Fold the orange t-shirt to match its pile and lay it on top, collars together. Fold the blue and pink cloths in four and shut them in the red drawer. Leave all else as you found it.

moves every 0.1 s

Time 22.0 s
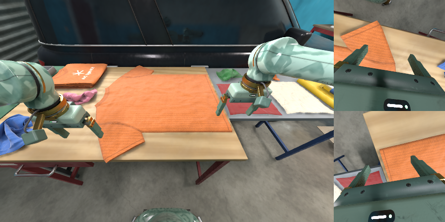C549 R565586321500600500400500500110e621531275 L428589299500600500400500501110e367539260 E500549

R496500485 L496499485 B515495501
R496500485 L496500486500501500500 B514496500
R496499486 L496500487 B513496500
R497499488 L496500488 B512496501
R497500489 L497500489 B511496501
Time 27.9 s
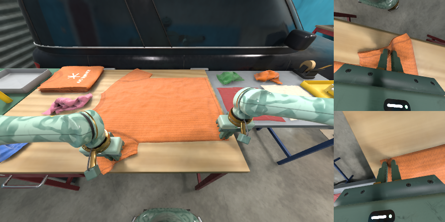C549 R562613311500600501400500501011e623544273 L450613289500600500400500500012e378552277 E500549

hold
hold
R500502500500500500494 L499502499500500500494
R500502500500500500494 L499502499500500500494
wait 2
R501502499
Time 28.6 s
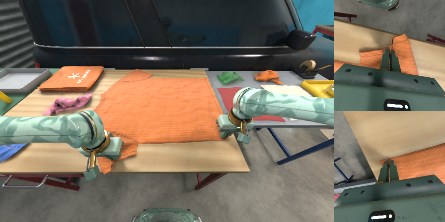C549 R562613311500600500400500501005e623544274 L450613288501600501400501501004e378552277 E500549

R501502499500500500490
hold
hold
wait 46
R500494502498500500500 L500485504
R500486504497500500500 L500470509500500501500
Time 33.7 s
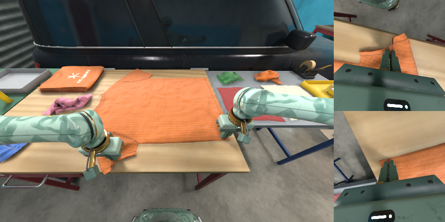C549 R562612311500600500400500501003e623543274 L450611289501600500400501500004e378551277 E500549

R500483506497500500500 L500465512501500501500
R501485506497500500500 L500470512501500500500
R500487507497500500500 L500474514501500500500
R500489508497500500500 L499476515501500500500
R500490508497499500500 L499478517501500500500
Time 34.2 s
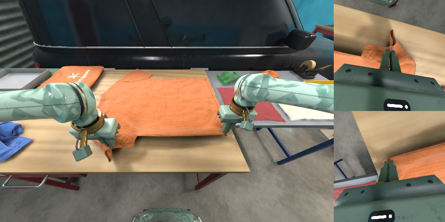C549 R562605314500600494400500501003e621540276 L450596296500600502400500501004e379541279 E500549

R500490508497499500500 L500479517501500500500
R500490509497500500500 L500481518502500500500
R500491509497500500500 L500482520
R500492509497500500500 L500483520501500500500
R500492510497500500500 L500484521501500500500
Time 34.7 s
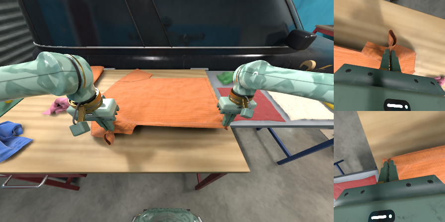C549 R562600319500599488400500500003e618537280 L450586306500600504400500500004e381535281 E500549

R500493511497500500500 L499486522502500500500
R500494511498500500500 L499488523
R500495511498500500500 L499489523
R501495512497500500500 L500490524502500501500
R500495512497500500500 L500492524
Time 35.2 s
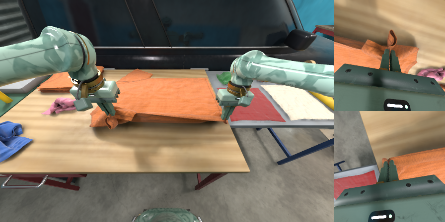C549 R562597325500599483400500501003e614535284 L450580319500600506400500500004e384533284 E500549

R500496512497500500500 L500493524502500500500
R500497512498500500500 L499495525
R500498512498500500500 L499496525502500500500
R500498512497500500500 L499498525e510505509
R500499512497500500500 L500499525502500500500e510507509
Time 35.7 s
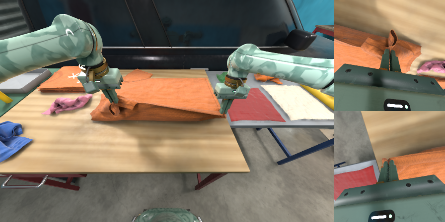C549 R562596332499597478400500501003e608535288 L450577332500600508400500501004e389533289 E500549

R500500512497500500500 L500501525
R501501512498500499500 L500502524502500500500
R501501512498500500500 L499504524
R500502511497500500500 L499505524502500500500
R500503511497500500500 L500507523502500500500
